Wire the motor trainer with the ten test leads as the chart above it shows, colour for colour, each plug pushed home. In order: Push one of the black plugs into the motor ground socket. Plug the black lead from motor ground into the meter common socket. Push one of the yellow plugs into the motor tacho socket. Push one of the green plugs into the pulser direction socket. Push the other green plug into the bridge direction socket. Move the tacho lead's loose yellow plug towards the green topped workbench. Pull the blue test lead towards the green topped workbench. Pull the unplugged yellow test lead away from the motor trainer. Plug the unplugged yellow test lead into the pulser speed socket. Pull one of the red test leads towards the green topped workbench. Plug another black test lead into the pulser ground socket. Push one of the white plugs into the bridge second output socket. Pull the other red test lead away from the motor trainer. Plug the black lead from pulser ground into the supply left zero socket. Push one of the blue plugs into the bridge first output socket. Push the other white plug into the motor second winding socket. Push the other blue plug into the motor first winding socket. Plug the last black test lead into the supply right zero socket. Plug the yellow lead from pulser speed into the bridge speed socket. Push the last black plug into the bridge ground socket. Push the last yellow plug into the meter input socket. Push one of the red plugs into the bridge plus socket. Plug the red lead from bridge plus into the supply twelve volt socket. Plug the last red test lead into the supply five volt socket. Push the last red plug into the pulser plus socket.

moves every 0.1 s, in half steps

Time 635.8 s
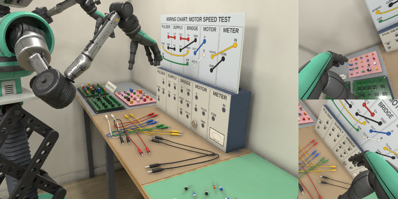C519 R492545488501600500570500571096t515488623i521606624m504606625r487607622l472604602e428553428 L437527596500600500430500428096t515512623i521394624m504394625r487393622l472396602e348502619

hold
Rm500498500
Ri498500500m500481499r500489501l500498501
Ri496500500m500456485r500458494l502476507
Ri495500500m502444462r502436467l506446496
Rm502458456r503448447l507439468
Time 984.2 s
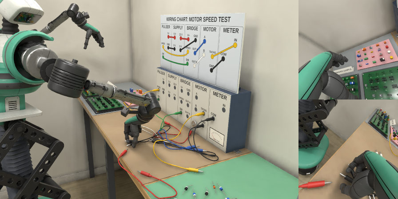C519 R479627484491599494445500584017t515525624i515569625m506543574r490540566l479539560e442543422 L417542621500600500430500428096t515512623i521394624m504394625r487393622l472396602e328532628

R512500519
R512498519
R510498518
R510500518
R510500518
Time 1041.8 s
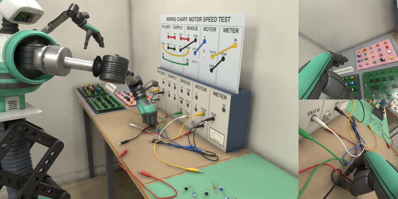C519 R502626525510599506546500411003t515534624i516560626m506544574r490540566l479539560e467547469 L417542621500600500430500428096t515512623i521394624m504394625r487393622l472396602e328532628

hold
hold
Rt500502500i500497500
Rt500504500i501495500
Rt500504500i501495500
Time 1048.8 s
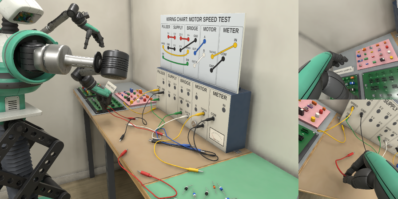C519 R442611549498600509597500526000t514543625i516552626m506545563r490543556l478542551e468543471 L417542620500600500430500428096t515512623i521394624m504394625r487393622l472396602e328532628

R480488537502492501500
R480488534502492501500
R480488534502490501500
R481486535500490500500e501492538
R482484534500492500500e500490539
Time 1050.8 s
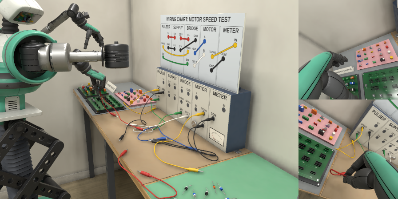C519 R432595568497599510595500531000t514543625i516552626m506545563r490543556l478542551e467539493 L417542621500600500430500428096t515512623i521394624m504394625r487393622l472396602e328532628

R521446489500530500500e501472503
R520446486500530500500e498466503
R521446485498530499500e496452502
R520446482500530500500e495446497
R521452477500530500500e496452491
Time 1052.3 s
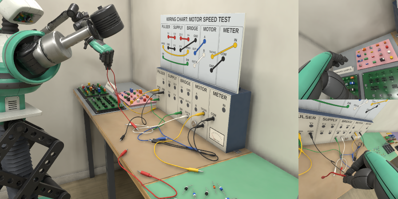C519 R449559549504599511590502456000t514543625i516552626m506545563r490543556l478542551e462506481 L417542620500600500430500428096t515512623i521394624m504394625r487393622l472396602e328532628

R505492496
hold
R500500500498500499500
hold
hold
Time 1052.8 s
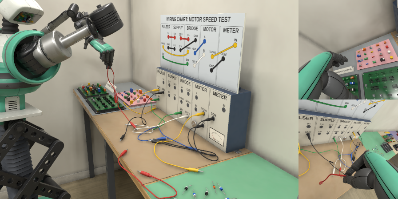C519 R450558549504599511589501454000t514543625i516552626m506545563r490543556l478542551e461505481 L417542621500600500430500428096t515512623i521394624m504394625r487393622l472396602e328532628

hold
hold
hold
hold
hold
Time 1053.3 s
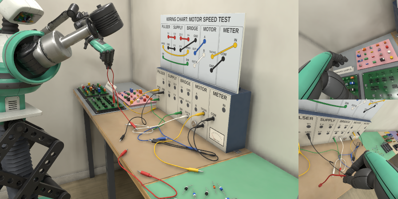C519 R450558549504599511589501455000t514543625i516552626m506545563r490543556l478542551e461505481 L417542621500600500430500428096t515512623i521394624m504394625r487393622l472396602e328532628

hold
hold
hold
hold
hold
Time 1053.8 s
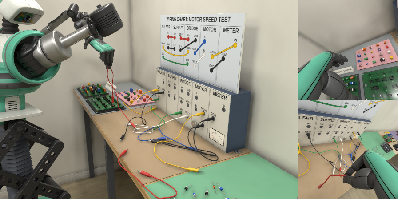C519 R450558549504599511589501455000t514543625i516552626m506545563r490543556l478542551e461505481 L417542621500600500430500428096t515512623i521394624m504394625r487393622l472396602e328532628

hold
hold
hold
hold
hold
hold
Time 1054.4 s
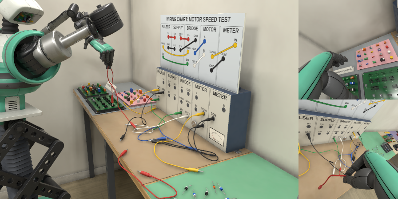C519 R450558549504599511589501455000t514543625i516552626m506545563r490543556l478542551e461505481 L417542621500600500430500428096t515512623i521394624m504394625r487393622l472396602e328532628

R493484500500498500500e490480497
R486468501e480464498
R480458502500498500500e473454498
R480460502500498500500e473456498
R482460503500498500500e472456497
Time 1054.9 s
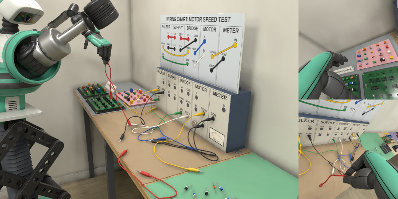C519 R447553550504599511590501456000t514543625i516552626m506545563r490543556l478542551e457497480 L417542621500600500430500428096t515512623i521394624m504394625r487393622l472396602e328532628

R484460504500496500500e468456495
R484462507e467458497
R486460508500494500500e467462497
R485460510500494500500e475472499
R487460511500494500500
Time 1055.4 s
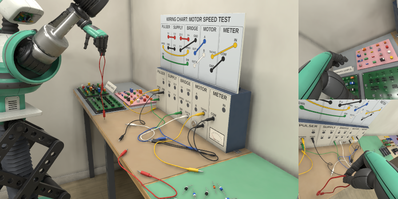C519 R443542551504599511591501460000t514543625i516552626m506545563r490543556l478542551e449487479 L417542621500600500430500428096t515512623i521394624m504394625r487393622l472396602e328532628

R487462511500494500500
R487462513500492500500
R486462512500492500500
R487462511500494500500
R491476507
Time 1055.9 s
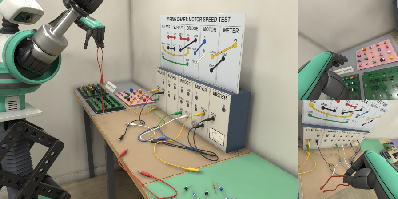C519 R439532555503599511594501465000t514543625i516552626m506545563r490543556l478542551e446485481 L417542621500600500430500428096t515512623i521394624m504394625r487393622l472396602e328532628

hold
hold
hold
hold
hold
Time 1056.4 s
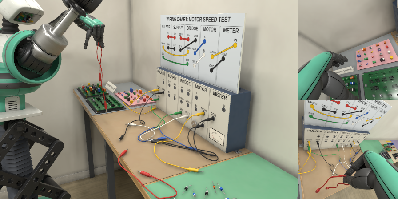C519 R438531555503599511594501466000t514543625i516552626m506545563r490543556l478542551e446484481 L418542621500600500430500428096t515512623i521394624m504394625r487393622l472396602e328532628

hold
hold
hold
hold
hold
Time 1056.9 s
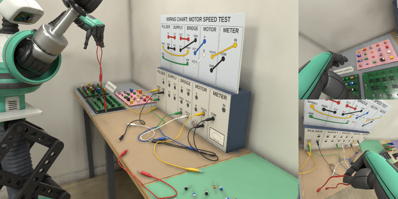C519 R438531555503599511594501466000t514543625i516552626m506545563r490543556l478542551e446484481 L417542621500600500430500428096t515512623i521394624m504394625r487393622l472396602e328532628

hold
hold
hold
hold
R503504518
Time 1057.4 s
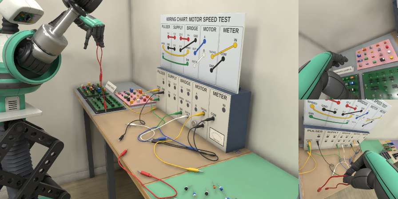C519 R438531555503599511594501466000t514543625i516552626m506545563r490543556l478542551e446484481 L417542621500600500430500428096t515512623i521394624m504394625r487393622l472396602e328532628

R508512537500502500500
R510516550500504500500
R509518552500504500500
R509516552500504500500e489498545
R509518547500504500500e489500542
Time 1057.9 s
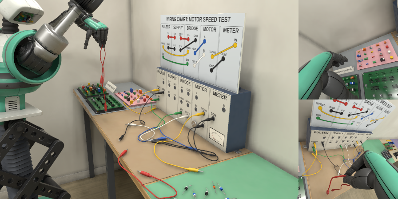C519 R441535566503599510593501463000t514543625i516552626m506545563r490543556l478542551e444485492 L417542621500600500430500428096t515512623i521394624m504394625r487393622l472396602e328532628

R508526530503504499500
R506538510503504499500
R503542488500504500500
R500542472500504500500
R498542464
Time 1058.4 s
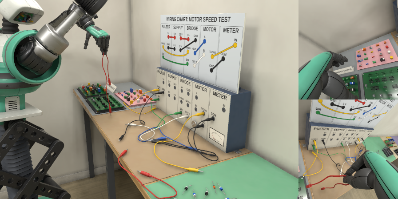C519 R442544568504599511591501459000t514543625i516552626m506545563r490543556l478542551e446487495 L417542621500600500430500428096t515512623i521394624m504394625r487393622l472396602e328532628

R499540462500502500500
R499540462499504502500
R499538462
R500538461497502501500e509506477
R499536460497502501500
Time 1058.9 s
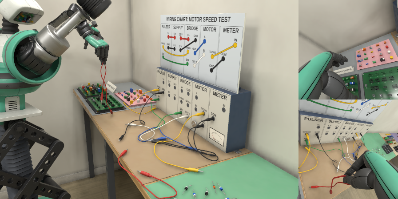C519 R442554559504599510590501457000t514543625i516552626m506545563r490543556l478542551e450490489 L417542621500600500430500428096t515512623i521394624m504394625r487393622l472396602e328532628

R499534460497502501500
R500534458496502502500
R500536458496502502500
R499536460496504502500
R500538461
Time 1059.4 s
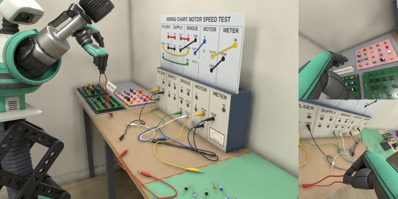C519 R442565547502600507589501455000t514543625i516552626m506545563r490543556l478542551e453493484 L417542621500600500430500428096t515512623i521394624m504394625r487393622l472396602e328532628

R504538463497502501500
R507540465497502501500
R509542466496504502500
R511544469496504502500e511514490
R513542470497504501500
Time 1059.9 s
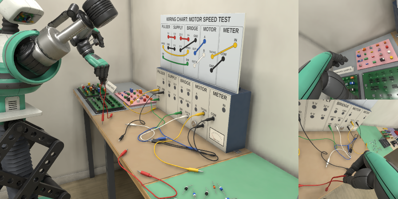C519 R444576538501600505588501453000t514543625i516552626m506545563r490543556l478542551e456497479 L418542621500600500430500428096t515512623i521394624m504394625r487393622l472396602e328532628

R515542471497504501500
R513544470497504501500
R515544471497504501500
R512544472497504501500
R512544472497504501500
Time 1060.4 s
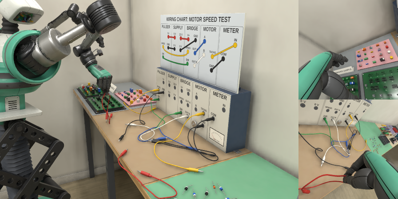C519 R447587531500600503586501450000t514543625i516552626m506545563r490543556l478542551e460502476 L417542621500600500430500428096t515512623i521394624m504394625r487393622l472396602e328532628

R512544472497504501500
R514544473
R513544475497502501500e518540481
R513546475e519552479
R510548476500502500500e518562481
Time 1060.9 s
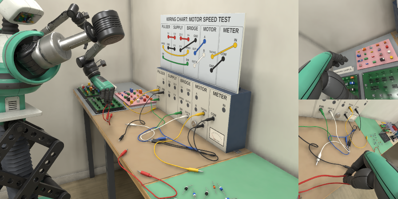C519 R450598525500600501585501448000t514543625i516552626m506545563r490543556l478542551e464512473 L417542621500600500430500428096t515512623i521394624m504394625r487393622l472396602e328533628

R510548476e514556480
R509546477501502498500e512550479
R512548477e508552479
R511548478500502500500e505552475 Le502504501
R511548478500502500500e504550474
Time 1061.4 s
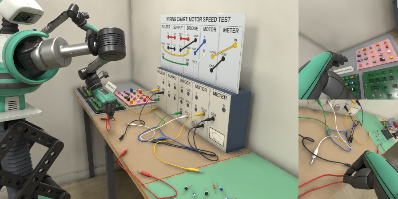C519 R453612518500600500584500446000t514543625i516552626m506545563r490543556l478542551e467525467 L417542621500600500430500428096t515512623i521394624m504394625r487393622l472396602e328533628

R511546478500502500500e501546475
R509544477500502500500e498544476
R508538479e496536479
R505524487e497524486
hold
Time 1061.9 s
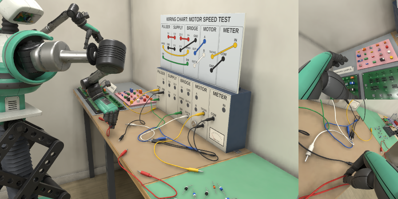C519 R456621514500600500584500445000t514543625i516552626m506545563r490543556l478542551e466535461 L417542620500600500430500428096t515512623i521394624m504394625r487393622l472396602e328532628

hold
hold
R499506502t503523491i504478490
R500512500t503515494i503485494m500500502r500499502l500499501e500512504
R500514500t502500498i500500498m500499507r500499503l500499503e499518502
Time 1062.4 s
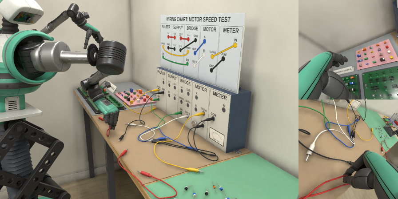C519 R456622514501600500584500445000t514543625i518552626m506545564r490542557l478541552e467536461 L417542621500600500430500428096t515512623i521394624m504394625r487393622l472396602e328532628

Rt501489499i498510500m500500508r500498508l501497506e499516495
R500498500t501487499i498512499m500500506r500499505l501498507
R500488500t501488500i498510500m500500505e497508486
R500470500t500495500i499504500r500500502e493506480
R500460500r500500502
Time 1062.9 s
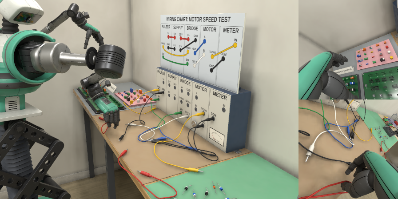C519 R456619514500600500584500445008t515530624i515563625m507544574r490541564l479539559e466538459 L417542621500600500430500428096t515512623i521394624m504394625r487393622l472396602e328532628

R515456506r500500502l500500501
R532462517r500500502
R553476525500498500500
R561490530500492500500
R549498523501478498500
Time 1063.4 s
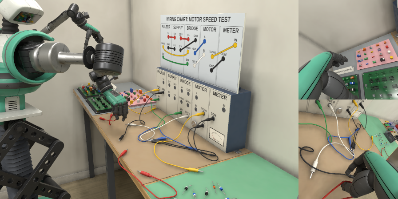C519 R465613518500600500585500447008t515531624i515563625m507544574r490541566l478539560e465536456 L417542621500600500430500428096t515512623i521394624m504394625r487393622l472396602e328532628

R530500516501464498500
R520500510503454499500
R518498509503448499500
R520498510503444499500
R522500511503442499500
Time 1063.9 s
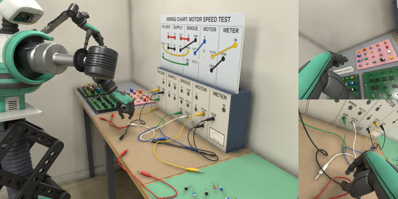C519 R472613522500600501599500485008t515531624i515563625m507544574r490541566l478539560e461537446 L417542621500600500430500428096t515512623i521394624m504394625r487393622l472396602e328532628

R522500511503442499500
R523498509503444499500
R523498509503444499500
R523498509502442501500
R522500511503442502500
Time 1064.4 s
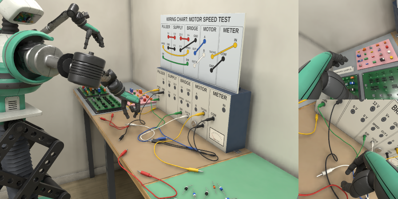C519 R477613524499600502594500535008t515531624i515563625m507544574r490541566l478539560e452540432 L417542621500600500430500428096t515512623i521394624m504394625r487393622l472396602e328532628

R523500509503442502500
R524500507503442502500
R523500504502442501500
R520500498502444501500
R515500490502444501500
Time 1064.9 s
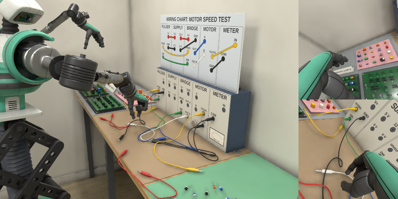C519 R483613525497600502565500576008t515531624i515563625m507544574r490541566l478539560e448541427 L417542621500600500430500428096t515512623i521394624m504394625r487393622l472396602e328532628

R503500483501442503500
R493500480501442503500
R487500478502442501500
R485498482502442501500
R483500481501442503500
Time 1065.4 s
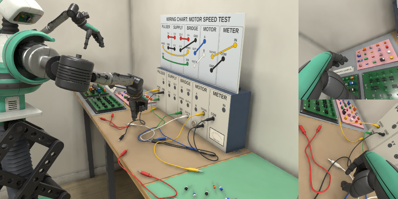C519 R481613520494600501516500599008t515531624i515563625m507544574r490541566l478539560e446541425 L417542621500600500430500428096t515512623i521394624m504394625r487393622l472396602e328532628

R482500483501440503500
R482500483501440503500
R482498483501442503500
R483498481499442502500
R482500483499442502500
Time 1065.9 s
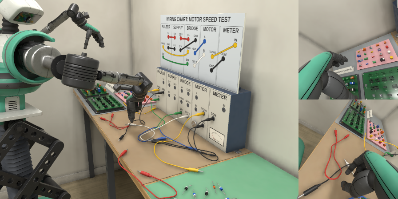C519 R477613515493600497466500594008t515531624i515563625m507544574r490541566l478539560e449540428 L417542621500600500430500428096t515512623i521394624m504394625r487393622l472396602e328532628

R482500483499442502500
R483500481499442502500
R485500482499442502500
R484500484499442502500
R482502483499444502500e523492528
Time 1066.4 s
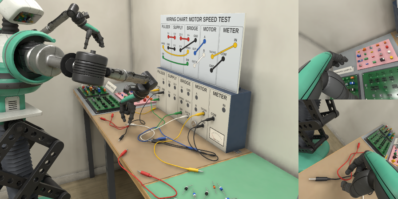C519 R473613511494600494424500565008t515531624i515563625m507544574r490541566l478539560e454539435 L417542621500600500430500428096t515512623i521394624m504394625r487393622l472396602e328532628

R484502484497446501500e521488527
R488504486497450501500
R490510489497458501500
R492522493499470502500
R496528495500480500500
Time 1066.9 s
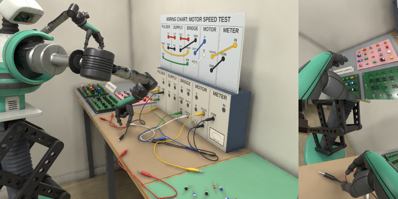C519 R470616508497600491406500533008t515531624i515563625m507544574r490541566l478539560e459538441 L417542621500600500430500428096t515512623i521394624m504394625r487393622l472396602e328532628

R498522499500490500500
R500508500
hold
R500498500500500500500
R499500497
R493510484
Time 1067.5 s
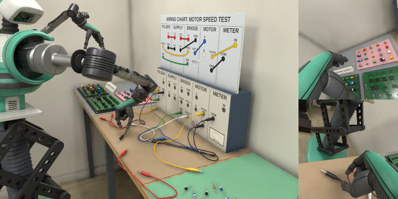C519 R470618508497600491405500531008t515531624i515563625m507544574r490541566l478539560e460538443 L417542621500600500430500428096t515512623i521394624m504394625r487393622l472396602e328532628

R489520472498500499500
R489530472
R491536483
R497532493500502500500
R498524499
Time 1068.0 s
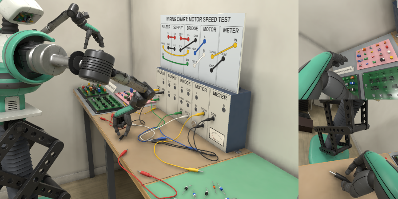C519 R468625503497599490405501531008t515531624i515563625m507544574r490541566l478539560e458540441 L417542620500600500430500428096t515512623i521394624m504394625r487393622l472396602e328532628

R500512500
hold
hold
R500502500t501506499i501494499m500500499r500500499l501500499
Rt501510497i502490497m500500497r500500497l501500497
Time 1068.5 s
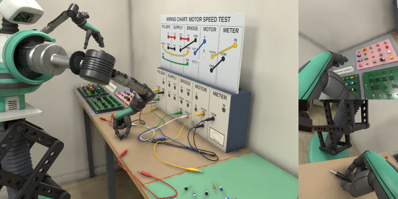C519 R468627503497599490405501531007t515532624i515563625m507544574r490541566l479539560e459540441 L417542621500600500430500428096t515512623i521394624m504394625r487393622l472396602e328532628

hold
Rt500506498m500500497r500500497l501500497
Rt500503499i500497499m500500497r500500497l501501497
Rt500503500m500500497
Rm500500497r500500497l500500498
